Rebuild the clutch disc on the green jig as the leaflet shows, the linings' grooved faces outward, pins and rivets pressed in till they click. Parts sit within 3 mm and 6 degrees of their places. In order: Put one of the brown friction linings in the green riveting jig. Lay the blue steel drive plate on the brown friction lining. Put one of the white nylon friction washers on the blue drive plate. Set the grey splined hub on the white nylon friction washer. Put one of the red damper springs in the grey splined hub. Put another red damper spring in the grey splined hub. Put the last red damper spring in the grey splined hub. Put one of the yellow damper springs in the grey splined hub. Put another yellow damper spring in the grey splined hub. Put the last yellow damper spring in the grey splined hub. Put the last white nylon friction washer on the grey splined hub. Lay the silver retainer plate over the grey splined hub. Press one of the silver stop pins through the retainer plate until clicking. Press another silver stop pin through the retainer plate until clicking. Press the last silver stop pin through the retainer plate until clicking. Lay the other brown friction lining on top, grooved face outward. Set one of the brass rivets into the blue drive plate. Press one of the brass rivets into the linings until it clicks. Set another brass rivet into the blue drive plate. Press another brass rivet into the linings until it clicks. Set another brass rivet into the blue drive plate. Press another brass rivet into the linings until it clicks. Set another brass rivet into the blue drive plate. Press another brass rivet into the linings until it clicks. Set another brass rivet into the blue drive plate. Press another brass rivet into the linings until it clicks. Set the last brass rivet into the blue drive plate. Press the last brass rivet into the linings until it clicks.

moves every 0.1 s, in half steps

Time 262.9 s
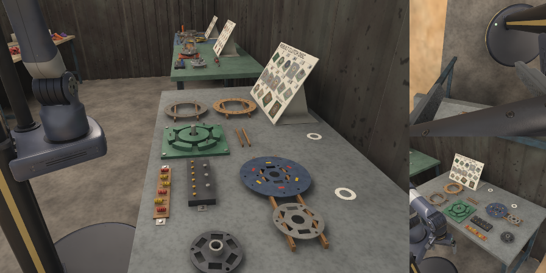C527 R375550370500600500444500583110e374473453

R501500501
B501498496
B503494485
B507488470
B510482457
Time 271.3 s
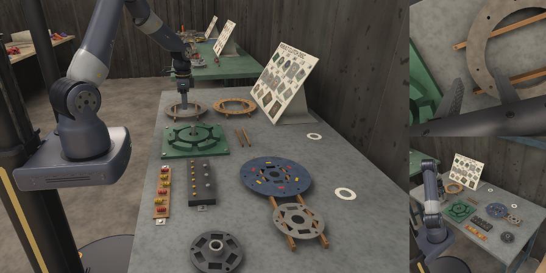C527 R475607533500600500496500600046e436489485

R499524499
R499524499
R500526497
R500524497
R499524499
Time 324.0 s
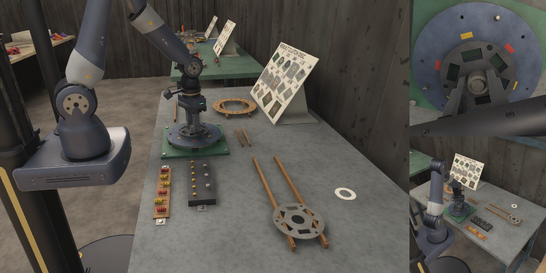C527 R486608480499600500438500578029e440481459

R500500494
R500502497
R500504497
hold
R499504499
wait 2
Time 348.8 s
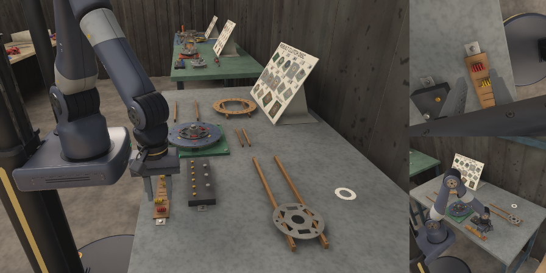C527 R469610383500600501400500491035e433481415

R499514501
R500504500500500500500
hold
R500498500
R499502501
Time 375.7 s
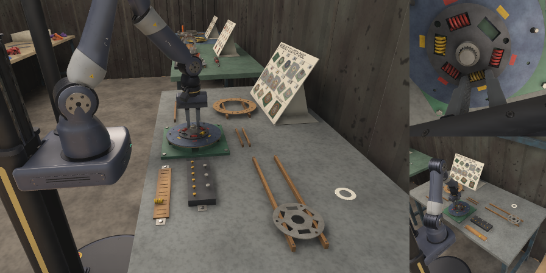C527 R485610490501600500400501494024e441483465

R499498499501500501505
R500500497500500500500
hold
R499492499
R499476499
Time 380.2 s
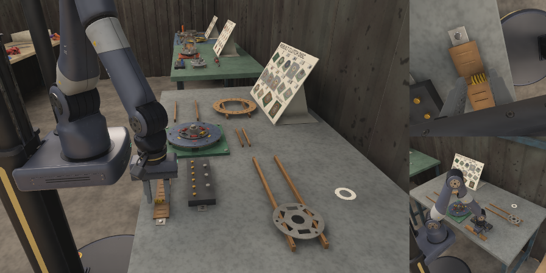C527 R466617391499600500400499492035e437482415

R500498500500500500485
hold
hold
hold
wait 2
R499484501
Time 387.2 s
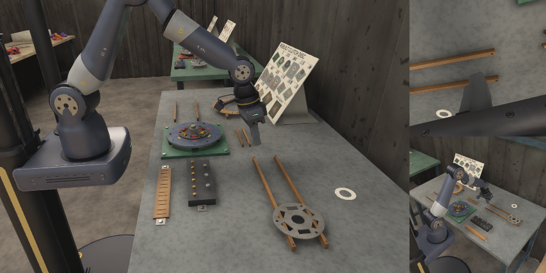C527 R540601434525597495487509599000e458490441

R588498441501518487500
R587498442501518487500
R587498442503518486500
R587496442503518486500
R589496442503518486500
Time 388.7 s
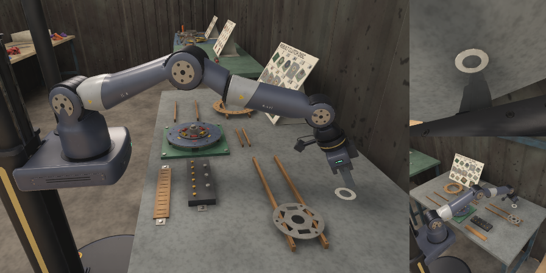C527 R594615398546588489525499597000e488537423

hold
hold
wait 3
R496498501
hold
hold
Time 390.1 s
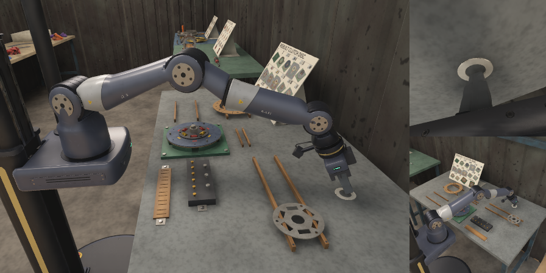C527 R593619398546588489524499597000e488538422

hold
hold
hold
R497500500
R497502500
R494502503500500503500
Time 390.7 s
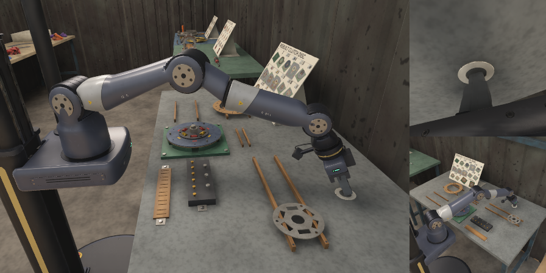C527 R593620398546588489524499597000e488539422

R486502506500500506500
R473504513501500507500
R460506520503500511500
R450508524503500514500
R442510527504500516500
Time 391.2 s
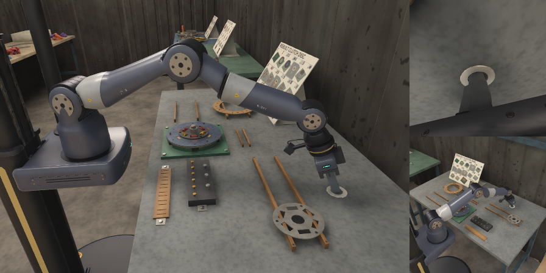C527 R585620402538592490525500597000e487533424

R436508529504500518500
R435508531506500520500
R438508531504500518500
R442508529506500517500
R450508524504500513500
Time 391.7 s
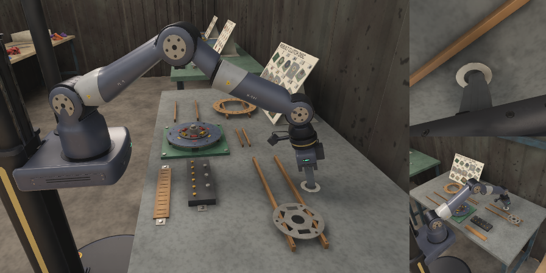C527 R572621408526596494525500597000e483523426

R462508518503498511500
R474508511
R484508507501500504500
hold
hold
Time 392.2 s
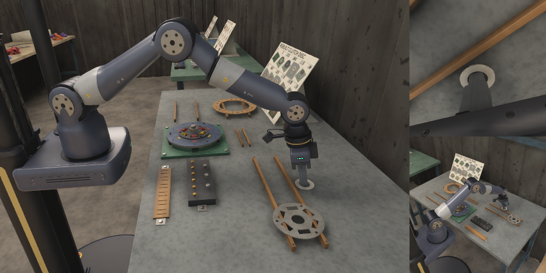C527 R567621410521598495524500597000e482521427

R496490501500498503540
R493482504500496506540
R496476501501490510540
R497480500501482513540
R497488500501476516540
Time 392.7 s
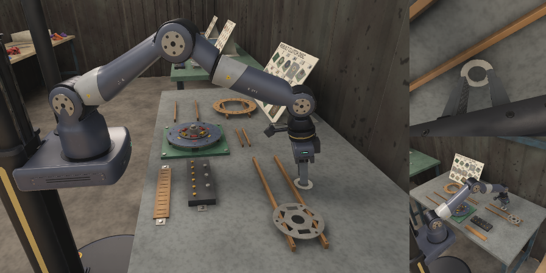C527 R566617411515599496516501599030e482521427

R497492503501472518534
R497494503501474518500
R499496501503478514500
R497498500503484511500
R497498500501488507500
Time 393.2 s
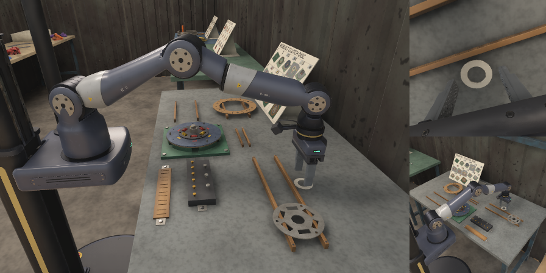C527 R566616411500600500493500600064e486531426

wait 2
R497498500500500500500
hold
R499500499
R500514497
R500526497
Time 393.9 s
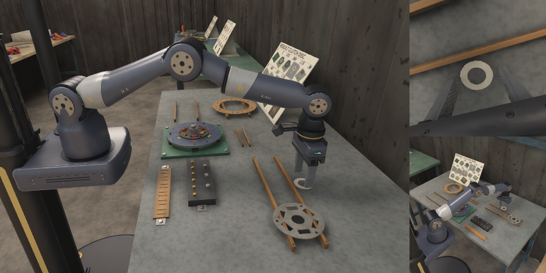C527 R566617411499600500492500600064e487533426

R499528499
R499524499500500500500
R499514499
R499508499500500500481
hold
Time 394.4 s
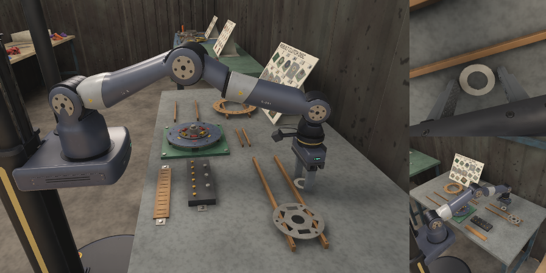C527 R566621411499600500492500600056e488535426

hold
hold
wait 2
R497490503501500501504
R497468503
R497434503
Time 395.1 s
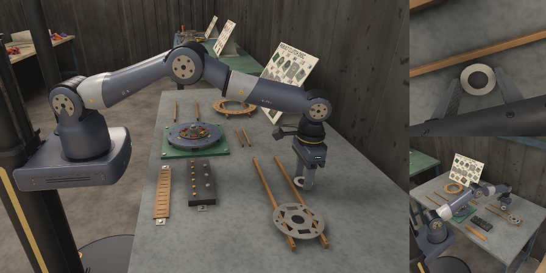C527 R566619411499600500492500600052e487534426

R491412506
R469422525
R442444546
R425470560
R420490567
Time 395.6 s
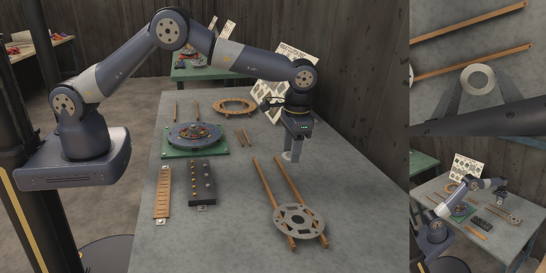C527 R556602420499600500492500600052e478512431

R416500569
R415500570
R416498569
R415500570
R415500570
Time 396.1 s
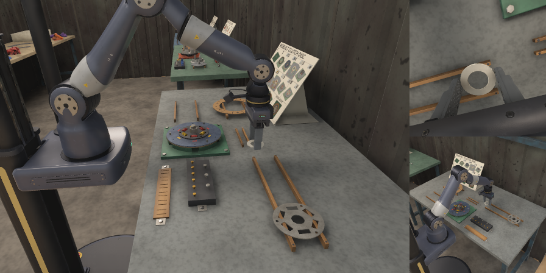C527 R533602439499600500492500600052e463494441

R416498569
R416498569
R416498569
R416500569
R416500569
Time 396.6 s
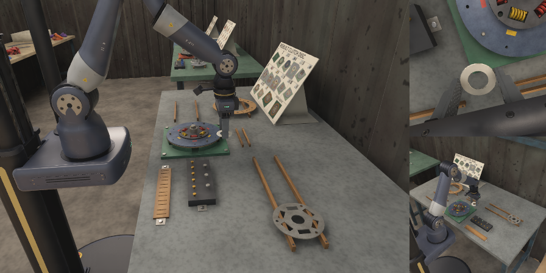C527 R510602458499600500492500600052e450484449

R416500569
R416498569
R420498565
R429500559
R450506541
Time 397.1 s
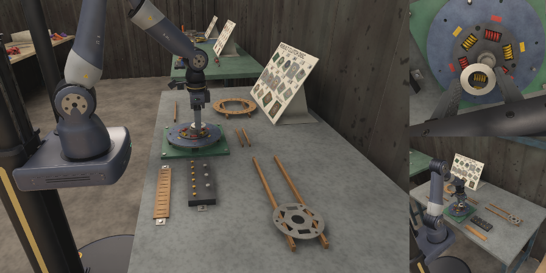C527 R490602475499600500492500600052e437479456

R470512524
R487508510
R496502501
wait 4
R500500497
hold
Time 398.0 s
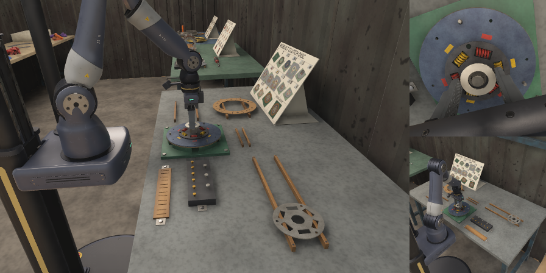C527 R485604480499600500492500600052e436479458

R500500497
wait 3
R499504499
R499508499
R499510499
R500512500
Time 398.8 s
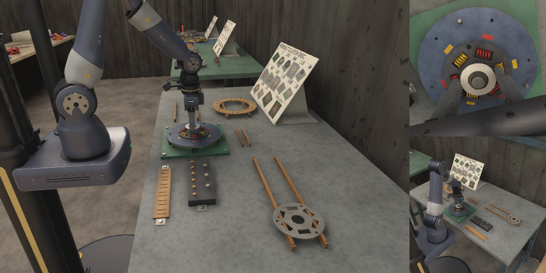C527 R485605480499600500492500600052e438479458

R500512500
R500510497
R499498499
R499498499
hold
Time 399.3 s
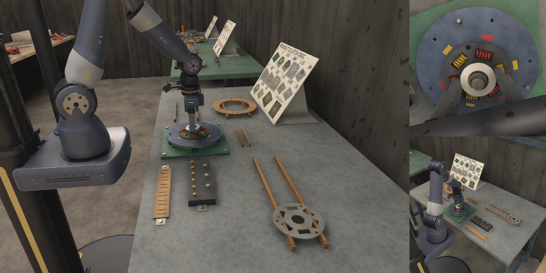C527 R485606480499600500491500600052e438480459

hold
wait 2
R501498499
R506496497500502497500
hold
R501498496499500499500
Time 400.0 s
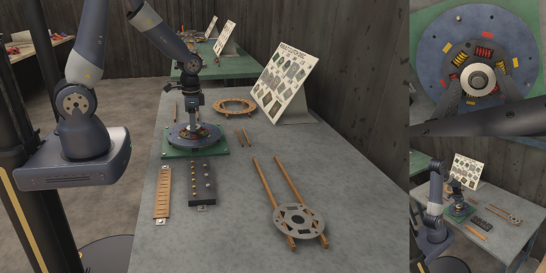C527 R486606480500600500492500600052e438480459

R500502497
R500506500
R500510500
R499510499
R499510499
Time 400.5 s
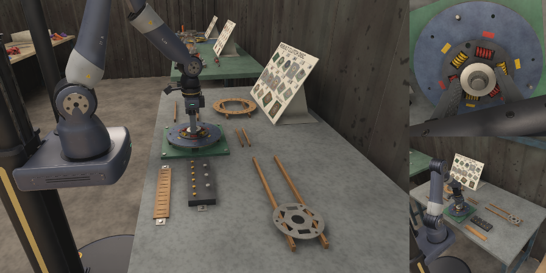C527 R486608480500600500492500600052e440480459

R499506499
hold
R499500499
hold
R500500497500500500510
R500498497500500500506
hold
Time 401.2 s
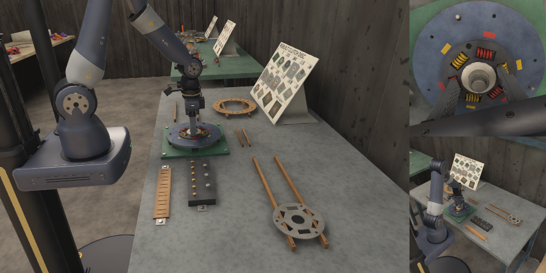C527 R486609480500600499492501600059e440481460

R500500500
R500498500
R499486499
R500470497
R510464479
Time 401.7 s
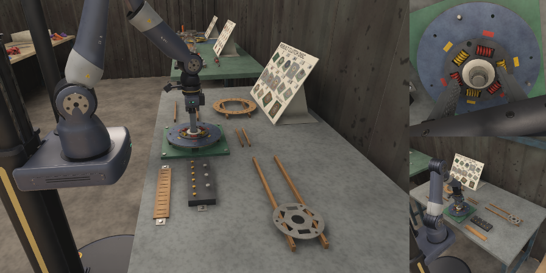C527 R486605479500600499492501600058e438480459

R526464455
R540476432
R550490417500500500508
R553500411
R554500410
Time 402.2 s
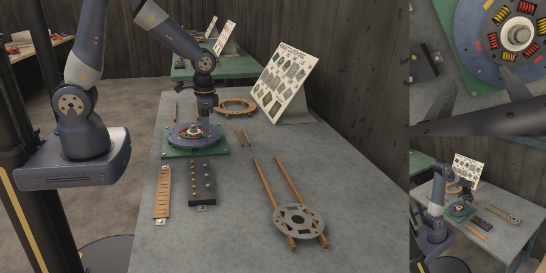C527 R499601459500600500492500600066e440479450

R553500411
R553500408
R554500410
R554500410
R553498411
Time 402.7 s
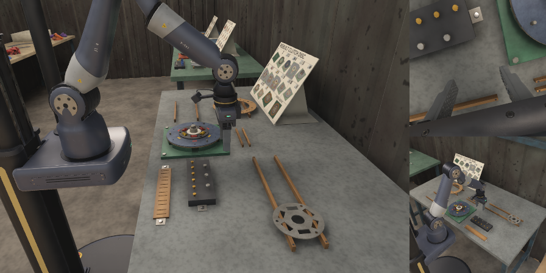C527 R514601434500600500492500600066e450484440

R553498411
R554500410
R553500411
R553498411
R553498411
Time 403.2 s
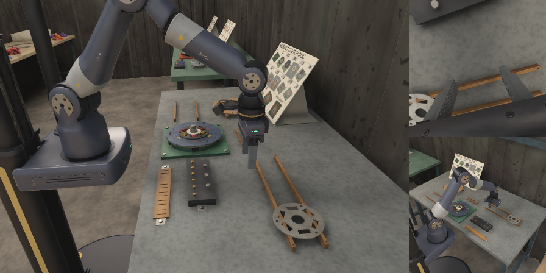C527 R527601412499600500492500600066e460493428

R553498411500498497500
R551498413
R553498411
R554500413
R553500411
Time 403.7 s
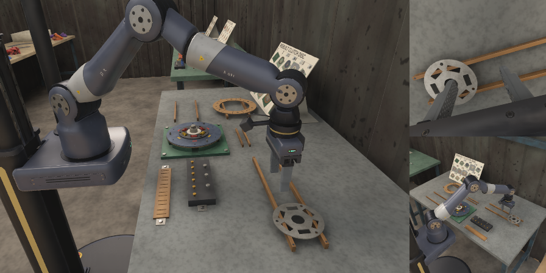C527 R544601385500600500491500600066e470507416

R551502413
R543524430
R529552452
R514556475
R504542490
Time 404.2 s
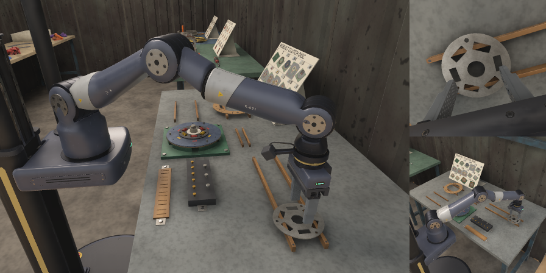C527 R552611371500600500491500600066e478527406

R500522500
hold
R499500501500500500500
hold
R499498501
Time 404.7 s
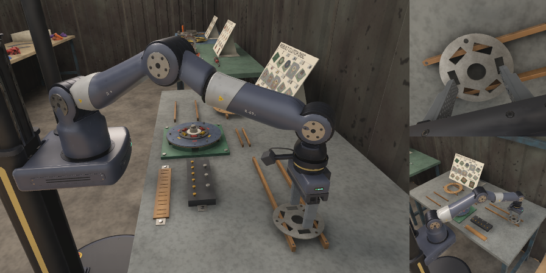C527 R552613371500600500491500600066e479529406

hold
hold
hold
R497496503
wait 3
R497500500
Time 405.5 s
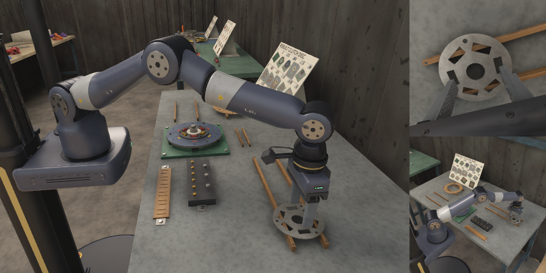C527 R552613371500600500491500600066e479528406

R496504499
R493508499
R493508499
R496508499
R497510500
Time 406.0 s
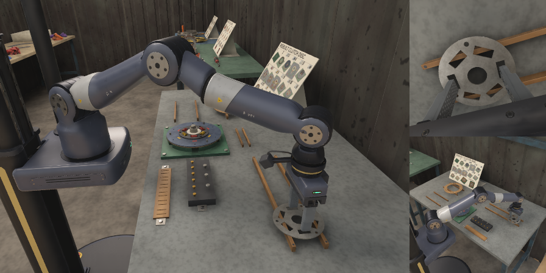C527 R551616371500600500491500600066e479529406

R497510500
R497506500
R497502500
hold
hold
R499498501500500500490
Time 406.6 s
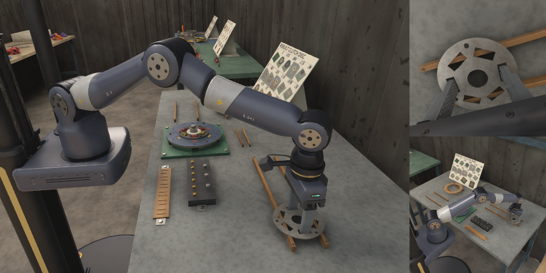C527 R551617371500600500491500600066e479530405

hold
hold
hold
R497498500500500500492
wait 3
R499482501
R499462501
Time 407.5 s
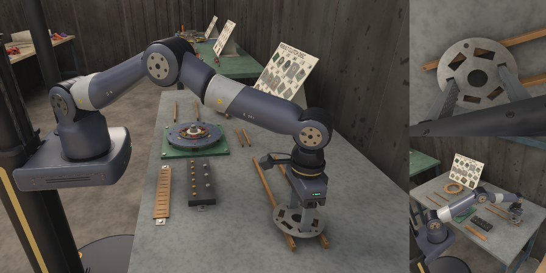C527 R551615371500600500491500600063e479529406

R494436506
R487426515
R473438544
R456466572
R447484586
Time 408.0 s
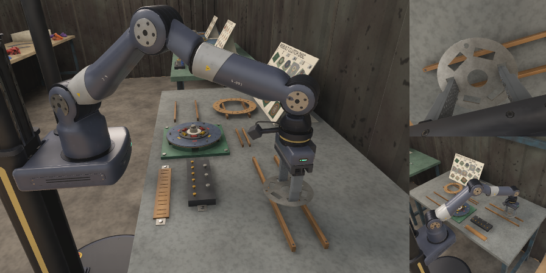C527 R546602380500600500491500600063e473513412

R446494590
R444498589
R446498587
R446496587
R443498590
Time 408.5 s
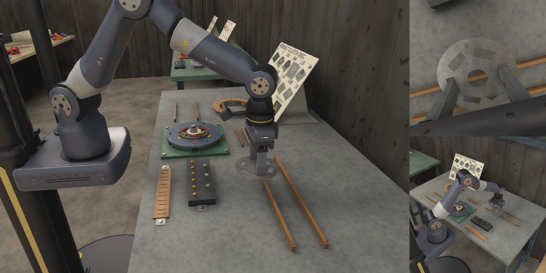C527 R530601406500600500491500600063e463496424

R444498589
R446498587
R446498587
R446498587
R446498587
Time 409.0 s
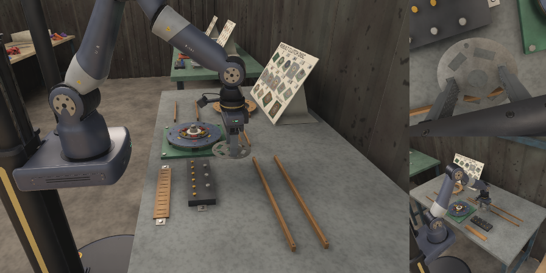C527 R515601431500600500491500600063e453486436

R446498587
R447498586
R447498586
R446498587
R446498587
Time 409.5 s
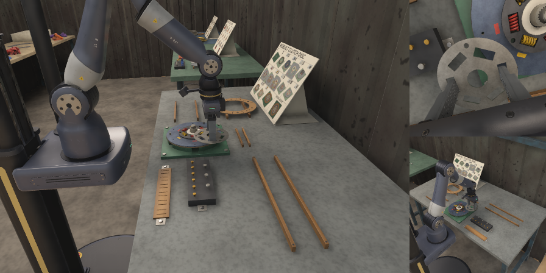C527 R501601455500600500491500600063e443481447

R447498586
R447500586
R451500582
R456500572
R467504552
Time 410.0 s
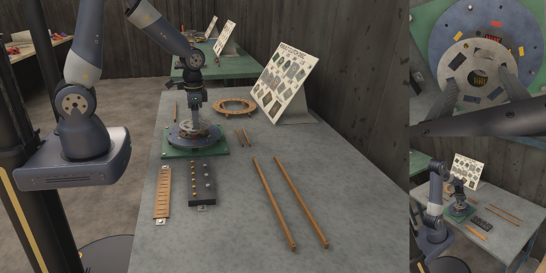C527 R487602477500600500491500600063e436478456

R483508531
R493506513
R497502503500500500500
R499498499
hold
R500498497
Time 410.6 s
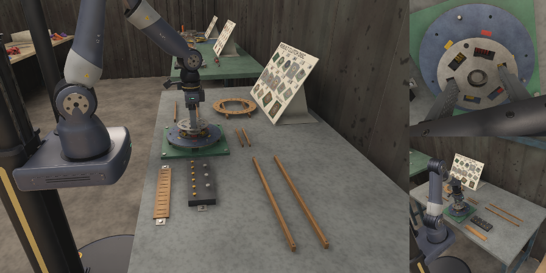C527 R486603480500600500491500600063e436479458

hold
R500500497
R501500496
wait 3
R499500499
R499506499
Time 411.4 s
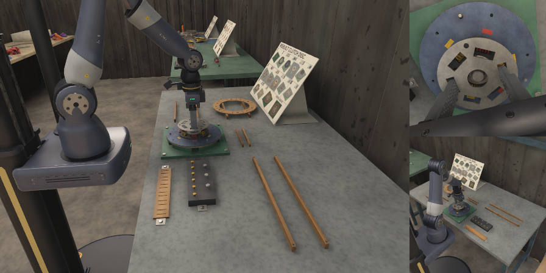C527 R486603480500600500491500600063e436479458

R499510499
R499510499
R499510499
R499510499
R500508497
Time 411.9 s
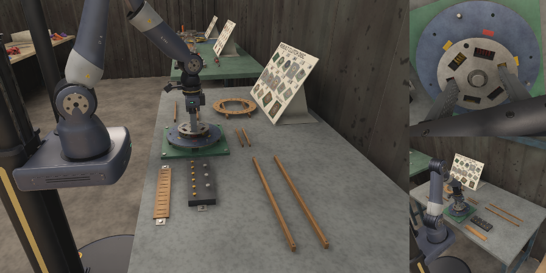C527 R486606480500600500491500600063e439480459

R500508497
R499498499
hold
hold
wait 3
R501498499
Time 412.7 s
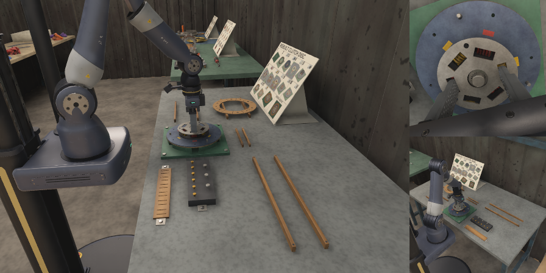C527 R486606480500600500491500600063e439480459

R501496499
R500496500
hold
R499502499
R499506499
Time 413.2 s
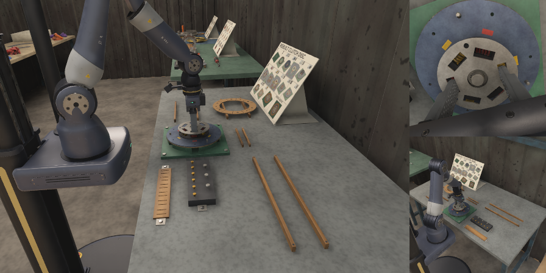C527 R486606480500600500491500600063e439480459

R499508499
R499498499
hold
hold
hold
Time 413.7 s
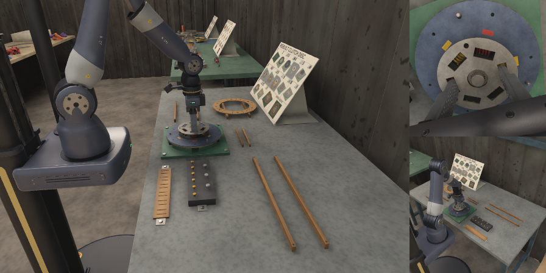C527 R486606480500600500491500600063e439480459

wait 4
R499496499501500501500
hold
R500500497
R499506499
R499508499
